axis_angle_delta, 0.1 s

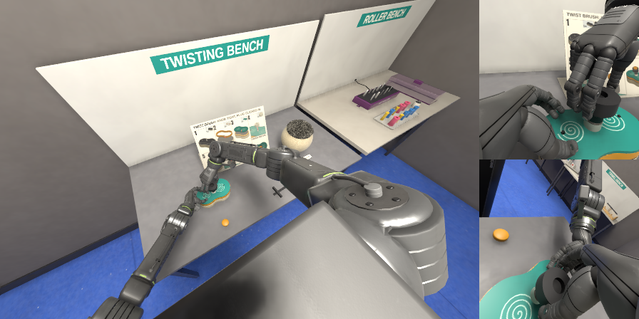R 501 -117 106, 0 0 -100, -36 93 0, 55, tips 12 6 105, 20 73 106, 5 73 105, -8 34 55, -18 33 50. L 502 -65 67, 9 -71 -70, -99 -3 -10, 42, tips 14 -12 104, 20 -67 105, 5 -66 105, -8 -34 56, -17 -33 50. Base. Head -31 52. Camera 115 -38 790, 53 -32 -79, -52 -85 0

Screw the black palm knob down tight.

right position: 0.0 0.0 0.0; rotation: 0.00 0.16 0.99 4.1; thumb: 0.0 0.0 0.0; index: 0.1 0.0 0.0; middle: 0.0 0.0 0.0; ring: 0.0 0.0 -0.1; little: 0.0 0.0 0.0
left position: -0.1 0.1 -0.9; rotation: 0.94 0.27 0.23 0.7; gripper: 3.9; thumb: -1.1 -0.1 -0.1; index: 0.0 0.0 0.0; middle: -0.1 0.4 0.1; ring: -0.1 0.0 0.0; little: 0.0 0.0 0.0
base: 0.0 0.0 0.0
head: 0.1 0.0
